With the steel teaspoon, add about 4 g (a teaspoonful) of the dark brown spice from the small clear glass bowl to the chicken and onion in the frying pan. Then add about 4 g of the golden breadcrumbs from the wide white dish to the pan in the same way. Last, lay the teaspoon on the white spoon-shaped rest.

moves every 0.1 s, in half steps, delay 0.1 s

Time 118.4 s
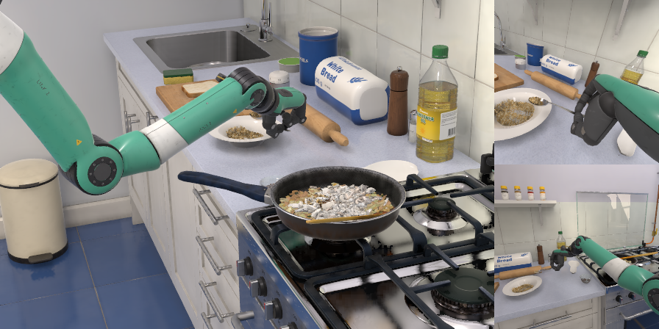C523 R518673709501589545579472554000t524547633i527567637m509555585

R528472400
R529474402500502502500
R531474402
R531474402498502500500
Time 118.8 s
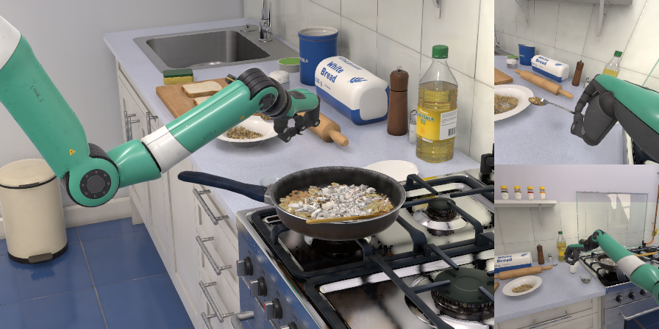C523 R525667684502589545580472553000t524547633i527567637m509555585

R530476400496502499500
R530478398496502499500
R530480398493504497500
R530482398491504496500
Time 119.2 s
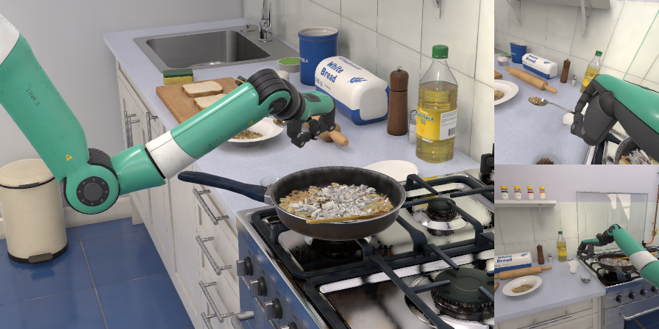C523 R531662664504590543581472552000t524547633i527567637m509555585

R528484398491502496500
R530484396491502494500
R528486398489504494500
R528486398489504494500
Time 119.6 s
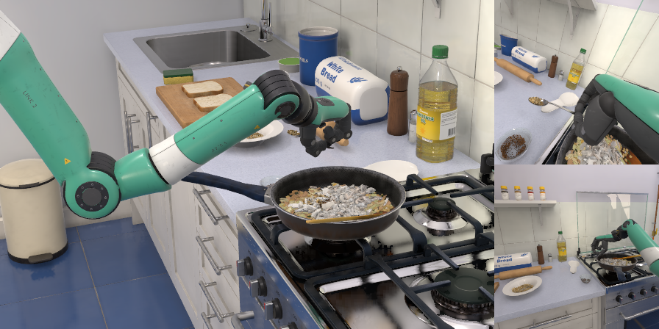C523 R538659641509592537581471552000t524547633i527567637m509555585

R528486398489504494500
R528486398489504494500
R528486398488504492500
R527484403486504493500
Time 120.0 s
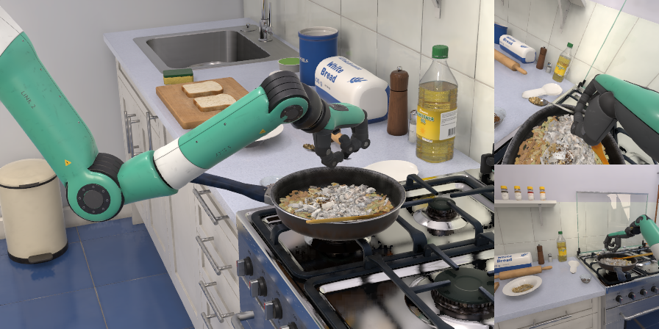C523 R544656618515595529581471552000t524547633i527567637m509555585

R522476416480504490500t500502500i501494496
R515470434471504486500
R509468453466504483500
R504468469466502483500
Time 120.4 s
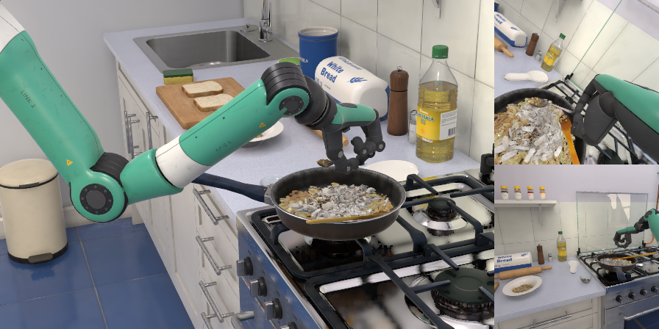C523 R549650598526596509579473555000t524546633i527567636m509555585

R500472480466502483500
R499474486466504483500
R496474493466504484500
R495476495466502484500
